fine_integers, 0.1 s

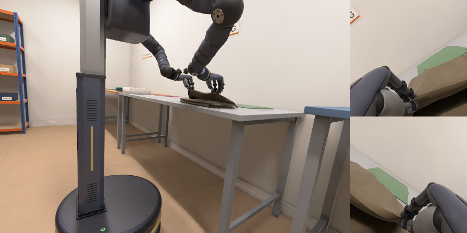R 513 -163 891, 56 12 -82, 82 7 57, 0, tips 13 36 125, 21 50 126, 5 52 126, -13 48 122, -28 49 109. L 498 46 893, 57 -3 -82, -82 -6 -57, 0, tips 18 -37 125, 22 -52 126, 5 -51 125, -13 -47 122, -27 -49 110. Base. Camera -166 -861 879, 51 85 -16, 86 -50 8
51340,-16319,89149,18109,20060,6818,30,1281,3585,12450,2085,5014,12558,458,5215,12636,-1305,4800,12183,-2762,4870,10899,49782,4649,89256,-19392,18408,-6422,4,1838,-3652,12461,2205,-5176,12613,482,-5136,12505,-1274,-4698,12218,-2711,-4887,10965,0,0,0

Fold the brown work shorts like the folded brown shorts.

49617,-16478,88043,17968,19912,7025,31,1866,6848,10974,1862,3107,11619,492,4116,12050,-1289,4742,12156,-2764,4871,10899,48065,4571,88135,-19234,18283,-6599,0,1885,-6837,10958,1817,-2993,11585,496,-4302,12064,-1281,-4727,12231,-2712,-4889,10966,-1,0,-2
